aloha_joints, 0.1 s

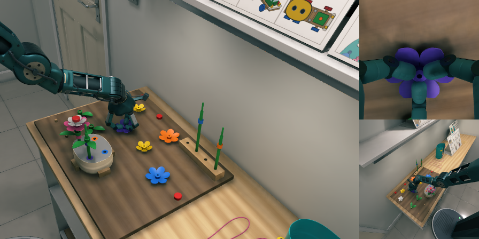R joints 1 29 36 48 -41 99, 570 47 825, 10 1 -99, -67 -74 -7, 12, tips 0 -14 135, 13 7 135, -13 8 135. Torso joints 840. Base. Camera 119 -850 1634, 49 62 -61, 82 -58 7
[0.015, 0.509, 0.623, 0.844, -0.709, 1.729, 0.08, 0.000, -0.014, 0.135, 0.013, 0.007, 0.135, -0.013, 0.008, 0.135, 0.840, 0.000, 0.000, 0.000]

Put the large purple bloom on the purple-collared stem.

[0.022, 0.444, 0.820, 0.757, -0.814, 1.851, 0.00, 0.000, -0.006, 0.131, 0.002, 0.001, 0.128, -0.003, 0.001, 0.127, 0.840, 0.000, 0.000, 0.000]
